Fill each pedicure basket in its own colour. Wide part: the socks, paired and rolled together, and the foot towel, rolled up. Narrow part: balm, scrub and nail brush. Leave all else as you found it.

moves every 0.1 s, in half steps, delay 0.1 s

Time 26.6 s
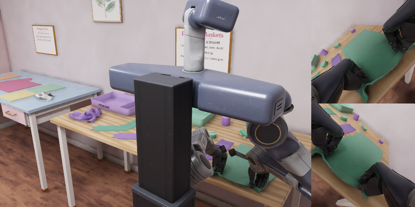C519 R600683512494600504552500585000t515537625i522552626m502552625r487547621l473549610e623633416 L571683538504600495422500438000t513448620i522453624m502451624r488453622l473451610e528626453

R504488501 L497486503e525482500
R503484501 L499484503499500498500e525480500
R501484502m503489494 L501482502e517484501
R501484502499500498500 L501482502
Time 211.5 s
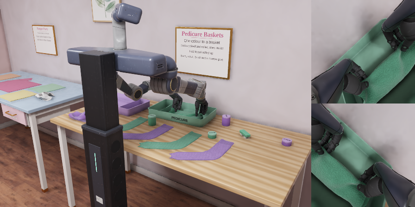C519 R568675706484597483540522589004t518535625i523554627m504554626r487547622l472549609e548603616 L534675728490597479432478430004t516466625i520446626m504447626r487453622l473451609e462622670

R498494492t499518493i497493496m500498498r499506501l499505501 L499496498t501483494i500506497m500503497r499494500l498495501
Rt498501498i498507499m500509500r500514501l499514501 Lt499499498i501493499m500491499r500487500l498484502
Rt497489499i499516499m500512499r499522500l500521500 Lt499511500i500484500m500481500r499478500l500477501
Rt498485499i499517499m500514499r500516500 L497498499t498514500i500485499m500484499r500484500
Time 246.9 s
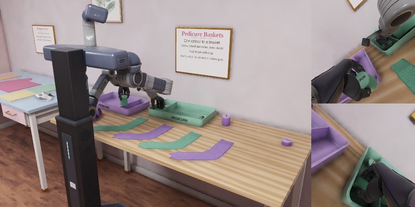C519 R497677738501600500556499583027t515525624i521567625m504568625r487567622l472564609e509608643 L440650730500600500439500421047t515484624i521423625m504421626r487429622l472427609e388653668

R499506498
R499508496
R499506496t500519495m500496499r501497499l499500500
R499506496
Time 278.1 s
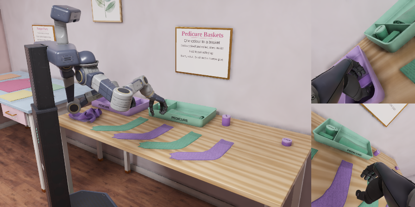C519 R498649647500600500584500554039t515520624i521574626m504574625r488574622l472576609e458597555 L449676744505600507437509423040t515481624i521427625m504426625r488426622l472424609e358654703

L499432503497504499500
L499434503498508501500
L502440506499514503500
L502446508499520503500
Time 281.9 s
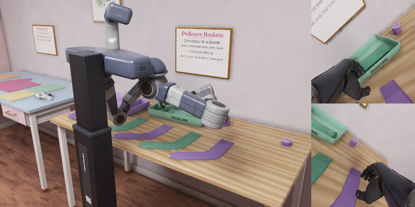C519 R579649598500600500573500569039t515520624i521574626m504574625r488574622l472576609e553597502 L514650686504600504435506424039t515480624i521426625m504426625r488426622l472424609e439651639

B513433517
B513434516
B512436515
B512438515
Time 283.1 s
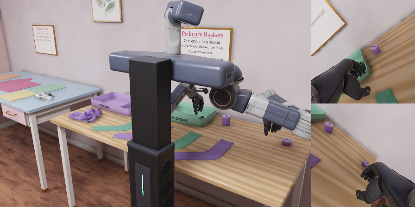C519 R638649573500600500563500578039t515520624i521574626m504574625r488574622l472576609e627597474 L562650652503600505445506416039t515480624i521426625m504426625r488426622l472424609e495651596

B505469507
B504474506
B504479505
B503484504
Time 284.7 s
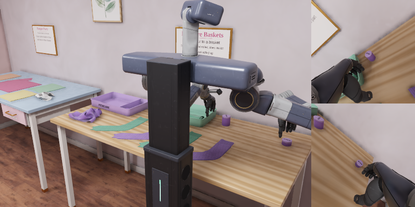C519 R656652576500600500561500579069t515505624i521589626m504589626r488589622l473590609e647599474 L580651652503600505446506416069t515495624i521411625m504411625r488411622l473411609e513649590

R537520556e518502557 L554508546501506497500l500499500
R537520556l500503499e514506558 L553506548502506499500
R535522556e511508560 L553506546502506499500
R534526554 L553510546501506497500l499498499
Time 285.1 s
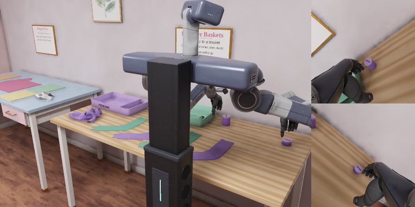C519 R665657588499600500561500579073t515503624i521591626m504591625r488592621l473593608e651600487 L592653662503600505442506419073t515497624i521410625m504409625r488409621l473409608e520644598

R536530554 L553516546501504497500
R535534552 L552520544502504499500
R532538548 L549522543l500499500
R525538540 L543524537
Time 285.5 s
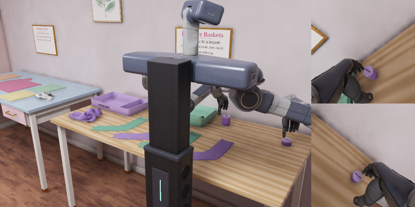C519 R672663599499600500561500579073t515503624i521591626m504591625r488592621l473593608e652603499 L602657671503600505440506421073t515497624i521410625m504409625r488409621l472407608e527637605

R520532531e498506545 L534524529501500497500
R514524523 L526518521
R509516516 L517512514
R502508508 L508504506
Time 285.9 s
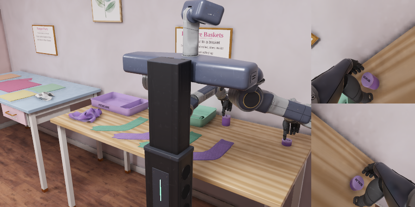C519 R677671607500600500561500579073t515503624i521591626m504591625r488592621l473593608e651605508 L611662679504600505439506421073t515497624i521410625m504409625r488409621l472407608e532631609

hold
hold
hold
hold
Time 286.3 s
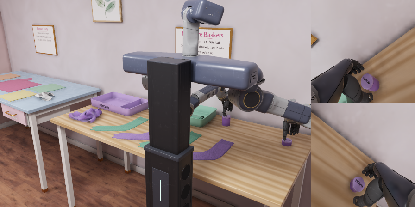C519 R678672608500600500561500579073t515503624i521591626m504591625r488592621l473593608e651605509 L612663679504600506439507421073t515497624i521410625m504409625r488409621l472407608e533630609

hold
hold
hold
R496498501
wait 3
R502510499 L497512505
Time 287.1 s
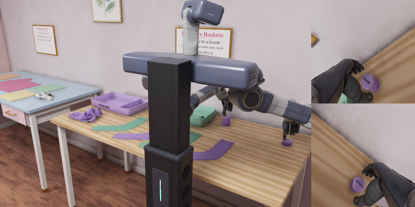C519 R678672608500600500561500579073t515503624i521591626m504591625r488592621l473593608e650605510 L612663679504600506439507421073t515497624i521410625m504409625r488409621l472407608e533630609

R504522501498500501500 L499526511
R503528501 L499532509
R501528502 L499530504
R498528501 L498532501
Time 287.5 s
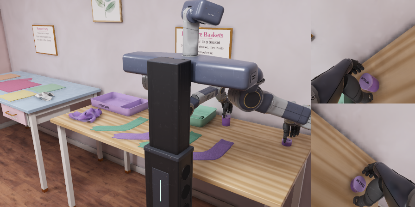C519 R679676608499600499561501579073t515503624i521591626m504591625r488592621l473593608e650607511 L612667681504600505439507421073t515497624i521410625m504409625r488409621l472407608e533630609

R497526499 L497530499
R497516499 L497518499
hold
R497498499
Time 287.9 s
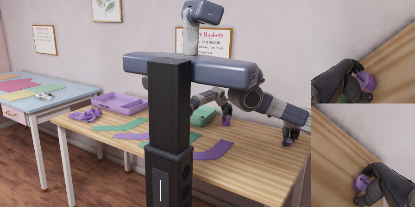C519 R679681609499600499561501579073t515503624i521591626m504591625r488592621l473593608e648610512 L612673681504600505439507421073t515497624i521410625m504409625r488409621l472407608e533630609

L497498499
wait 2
Rt500508500i500493500m500492500r500491500l500492501 Lt500491500i500509500m500509500r500509500l500508501
Rt500512500i500489500m500488500r500487500l500488501 Lt500487500i500512500m500512500r500512500l500511501
Rt500512500i500489500m500488500r500487500l500488501 Lt500488500i500512500m500512500r500512500l500512501
Rt500511500i500489500m500488500r500489500l500490500 Lt500489500i500511500m500511500r500511500l500511500
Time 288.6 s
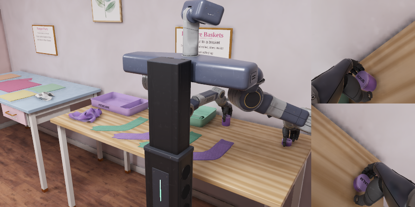C519 R679682609499600500561501579061t515509624i521585626m504584625r488584621l473585609e648610512 L613673681504600506439507421059t515491624i521417625m504416625r488416621l472414609e533630609

Rt500509500i500495500m500495500r500495500l500495500 Lt500499500i500501500m500501500r500505500l500505500
Rt500497500i500498500m500499500r500496500l500496500 Lt500492499i500503499m500501499r500503500
Rt501505499i500497499m501499499r500497500l500497500 Lt501483497i500506499m500502499
Rt501513498i500493499m501496499 Lt501480497i500509499m500504499
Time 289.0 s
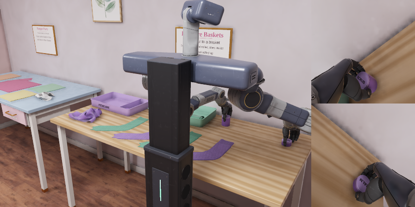C519 R679682609499600500561501579047t515515625i521578626m503577626r488575621l473576609e648610512 L613673681504600506439507421050t515486624i521422625m504421625r488425621l472423609e533630609

Rt502521496i500490498m501495498 Lt501480497i500512499m500508499r500501500l500501500
Lm500509499r500503500l500503500
Rt501520496i499487498m500492498r500497500l500498500 Li499513498
hold
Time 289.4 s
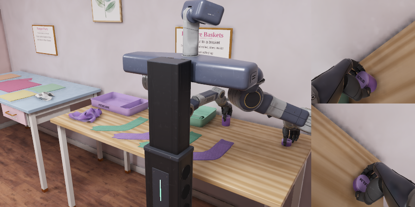C519 R679682609499600500561501579045t516517624i521577625m504577625r488572621l473574609e648610512 L613673681504600506439507421047t515483624i521422626m504420625r488426621l472424609e533630609

Rl500498500
hold
hold
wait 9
R497484499 L497482499
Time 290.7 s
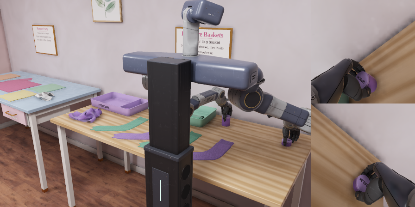C519 R679682609499600500561501579045t515517624i521577625m504577625r488569621l473572609e648610512 L613673681504600506439507421047t515484624i521423625m504421626r488428621l472426609e533630609

R497470499 L497462499
R497454499e510478499 L497438499
R496442499501500497500e514470498 L493424498
R489438504e512470498 L482422495
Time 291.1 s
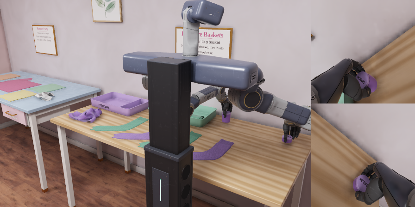C519 R679675609500600500561500579045t515517624i521577625m504577625r488569621l473572609e649607511 L612665681504600506439507421047t515484624i521423625m504421626r488428622l472426609e533630609

R479442507e508476506 L467430488
R468448512e505480509 L448450481
R459456515e504482513 L434468477
R451466518e502488518 L425480476t500480496m501508498r500501500
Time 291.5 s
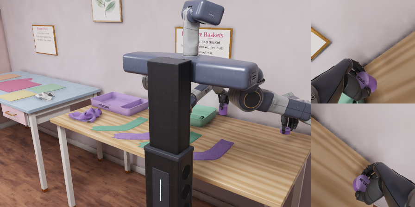C519 R674663611501600500561499579045t515517624i521577625m504577625r488569621l473572609e652602511 L604652678504600506439507421047t515484624i521423625m504421626r488428622l472426609e531631609

R447472519e500490521 L425484476
R446476521e500490525 L424488474
R445478520 L424488474
R451480518 L434488477
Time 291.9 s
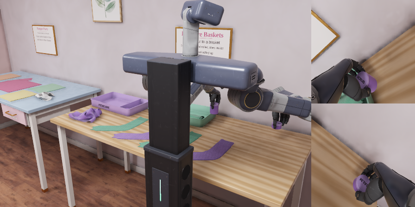C519 R663657615501600500561499579045t515517624i521577625m504577625r488569621l473572609e652599514 L588648673504600506439508421047t515484624i521423625m504421626r488428622l472426609e522639605

R461482515 L443490480
R470486512t500519497i500487498 L455494485
R479490507 L469494489
R487494504 L486496494
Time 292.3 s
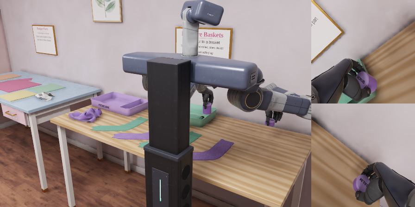C519 R655654618501600500561500579045t515517624i521577625m504576625r488569621l473572609e651598518 L578647669504600506439507421047t515484624i521423625m504421626r488428622l472426609e516644601

L495498497
hold
hold
R499498496
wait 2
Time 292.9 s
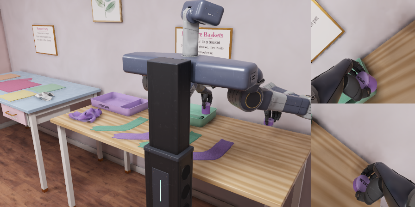C519 R655654618501600500561500579045t514516624i522576625m504576625r488569621l473572609e651598519 L577647669504600506439507421047t515484624i521423625m504421626r488428622l472426609e516644601

L499498496
hold
Rt502520496i499488498
hold
hold
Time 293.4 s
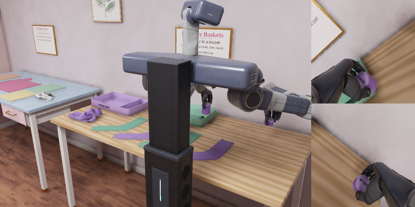C519 R654654618501600500561500579045t515516624i521576625m504576625r488569621l473572609e651598519 L577647669504600506439507421047t515484624i521423625m504421626r488428622l472426609e516644601

B500501500
B500506500
B500512500
L496498501 B500518500
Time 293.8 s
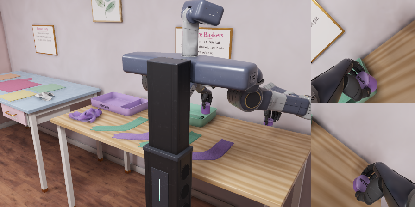C519 R654654619500600500561500579045t515517624i521577625m504576625r488569621l473572609e651598519 L576646669504600506439507421047t515484624i521423625m504421626r488428622l472426609e515644601

B500524500
L494498502499500498500 B500530500
B499536500
B499541500
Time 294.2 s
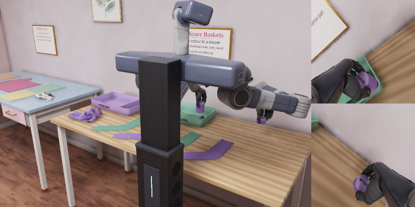C519 R644654626500600500561500579045t515517624i521577625m504576625r488569621l473572609e643598525 L567646676504600505439507421047t515484624i521423625m504421626r488428622l472426609e507644607

B500546500
B500550501
B499555501
B499559500
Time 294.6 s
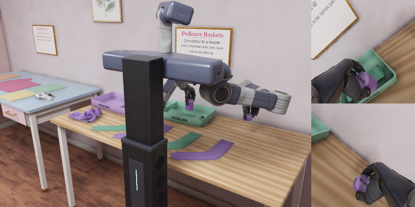C519 R628654639500600500561500579045t515517624i521577625m504576625r488569621l473572609e627598537 L550647689504600505439507421047t515484624i521423625m504421626r488428622l472426609e491644619

B500562500
B500565500
B499568500
B499570500
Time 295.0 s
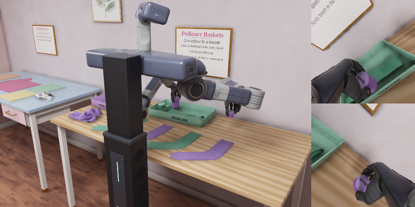C519 R606654655501600500561500579045t515517624i521577625m504576625r488569621l473572609e605598553 L528646705505600505439507421047t515484624i521423625m504421626r488428622l472426609e470644635

B500572501
B500573501
B499573500
B499573500
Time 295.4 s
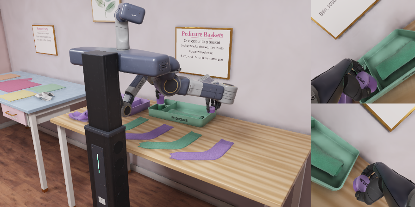C519 R580654675501600500561500579045t515517624i521577625m504576625r488569621l473572609e580598573 L502647725505600505440507421047t515484624i521423625m504421626r488428622l472426609e445644654

B499573501
B500572501
B500570500
B499568500
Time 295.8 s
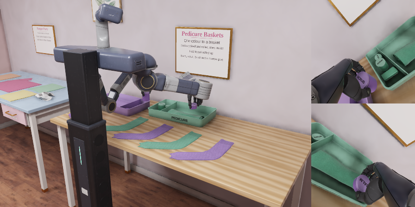C519 R555654694501600500561500580045t515517624i521577625m504576625r488569621l473572609e555598592 L476646744505600505440507421047t515484624i521423625m504421626r488428622l472426609e419644673

B499565500
B500562500
B500559500
B499555500
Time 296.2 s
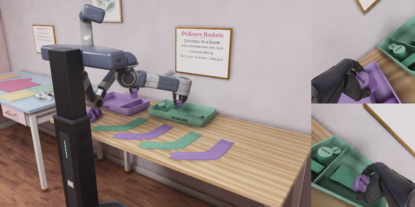C519 R532654711501600500561500580045t515517624i521577625m504576625r488569621l473572609e532598609 L454646761505600505440507421047t515484624i521423625m504421626r488428622l472426609e396644690

B499550501
B500546501
B500541500
B500535500
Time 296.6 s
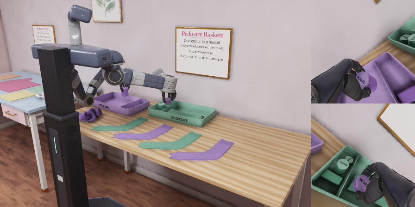C519 R514654724501600500561500580045t515517624i521577625m504576625r488569621l473572609e514598623 L436646774505600505440507420047t515484624i521423625m504421626r488428622l472426609e378644704

Rt503520496m500493499 B500530500
B500524500
B499518500
B500512500
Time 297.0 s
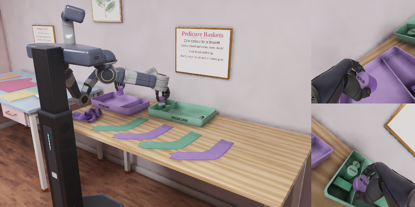C519 R505654731501600500561500580045t516517624i521577625m504576626r488569621l473572609e503598631 L427647781505600505440507421047t515484624i521423625m504421626r488428622l472426609e367644712

hold
hold
hold
hold
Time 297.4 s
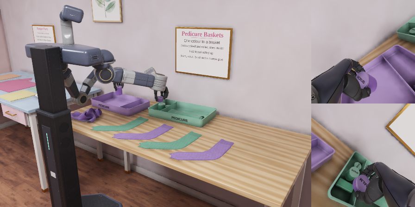C519 R503654733501600500561500580045t516517624i521577625m504576626r488569621l473572609e501598633 L425647782505600505440507421047t515484624i521423625m504421626r488428622l472426609e365644714

Rt500520496
hold
hold
hold
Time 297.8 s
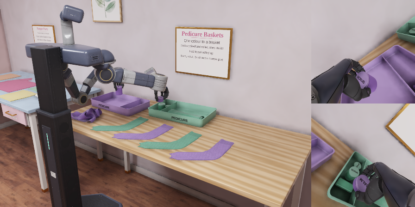C519 R503654732501600500561500580045t516517624i521577625m503576626r488569621l473572609e501598633 L425646782505600505440507421047t515484624i521423625m504421626r488428622l472426609e365644714

hold
R486498509
R471500522
R455500537
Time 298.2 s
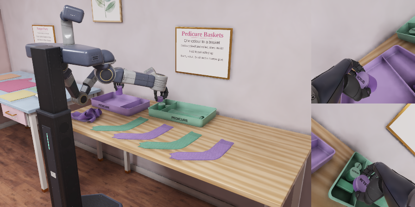C519 R502654734500600500561500580045t515517624i521577625m503576626r488569621l473572609e501598634 L426646782505600505440507421047t515484624i521423625m504421626r488428622l472426609e365644714

R446500549500502500500e481496560
R441502552
R441502552
R441502552500502500500
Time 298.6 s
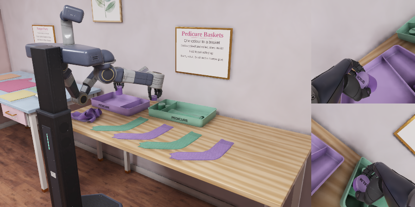C519 R490655744500600500561500579045t515517624i521577625m503576626r488569621l473572609e497598645 L425647782505600505440507421047t515484624i521423625m504421626r488428622l472426609e365644714

R443500552e464494566
R441500550502502499500
R441500550
R443504552
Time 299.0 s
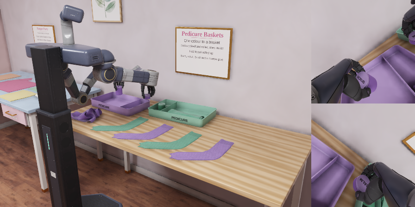C519 R478655756500600500563500578045t515517624i521577625m503576626r488569621l473572609e489598659 L425647782505600505440507421047t515484624i521423625m504421626r488428622l472426609e365644714

R446508549500502500500
R455518542e452502547
R466526532e459504536
R479526521
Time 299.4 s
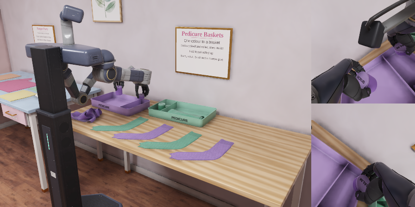C519 R467659766500600500563500577045t515517624i521577625m503576626r488569621l473572609e479599670 L425647782505600505440507421047t515484624i521423625m504421626r488428622l472426609e365644714

R488522510
R495510504
hold
hold
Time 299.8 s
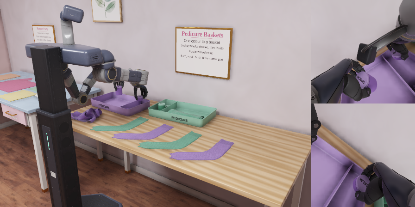C519 R465663769500600500563500578045t515517624i521577625m503576626r488569621l473572609e474600674 L425647782505600505440507421047t515484624i521423625m504421626r488428622l472426609e365644714

hold
hold
hold
R501498496t500520496m501492498
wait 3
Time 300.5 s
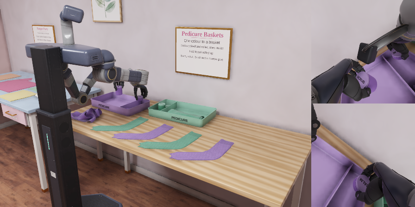C519 R465663769500600500563500577045t515517624i521577625m504576626r488569621l473572609e474600673 L425647782505600505440507421047t515484624i521423625m504421626r488428622l472426609e365644714

R496502501
R492508507
R489516512
R488522514
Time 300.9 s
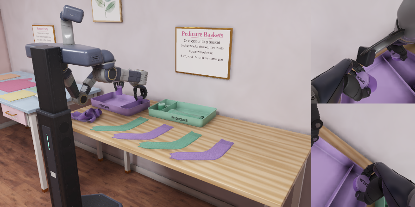C519 R464664770500600500563500577045t515517624i521577625m504576626r488569621l473572609e473601674 L425647782505600505440507421047t515484624i521423625m504421626r488428622l472426609e365644714

R490528507
R496530501
R501532497
R499532496
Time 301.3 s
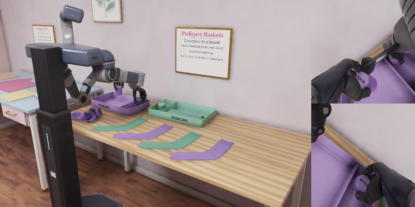C519 R463671772500600500563500577045t515517624i521577625m504576626r488569621l473572609e468603676 L425647782505600505440507421047t515484624i521423625m504421626r488428622l472426609e365644714

R499528496
R499524498
R499518498
R499510496
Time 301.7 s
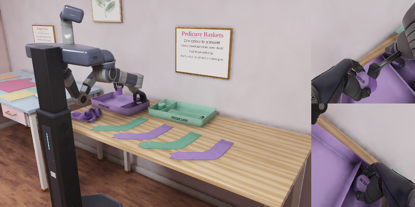C519 R463677772500600500563500577045t515517624i521577625m504576626r488569621l473572609e466606677 L425647782505600505440507421047t515484624i521423625m504421626r488428622l472426609e365644714

R501504496
hold
hold
hold
R499500498
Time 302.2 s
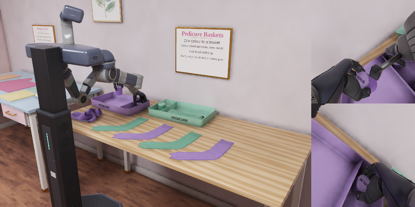C519 R463678772500600500563500578045t515517624i521577625m504576626r488569621l473572609e465607677 L425647782505600505440507421047t515484624i521423625m504421626r488428622l472426609e365644714

R499502498
R497506497501500502500
R499506496
R499506496
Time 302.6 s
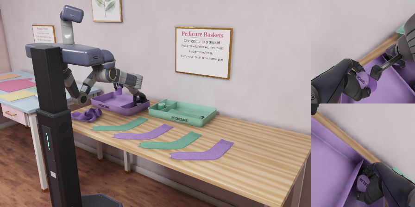C519 R462680772500600500563500577045t515517624i521577625m504576626r488569621l473572609e465608677 L425647782505600505440507421047t515484624i521423625m504421626r488428622l472426609e365644714

R499506496
R499506498e494496506
R501506497
R499498496t502520496e496506499
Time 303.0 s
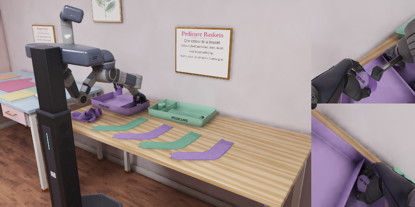C519 R462681773500600500563500578045t515516624i521576625m504576625r488569621l473572609e464608677 L425646782505600505440507421047t515484624i521423625m504421626r488428622l472426609e365644714

hold
hold
R501498497
hold
hold
